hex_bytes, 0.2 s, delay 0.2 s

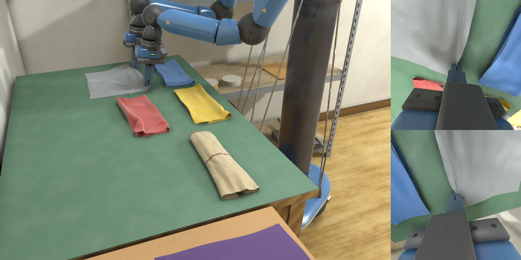R -244 489 1353, -17 98 -6, -92 -18 -35, 2. L -176 489 1176, -17 98 -6, 92 18 35, 3. Base. Camera 1312, -1 50 86, 100 2 0

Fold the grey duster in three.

7FE7FA8098A97FE7FFCFB80781480175C7FB802D02800800800
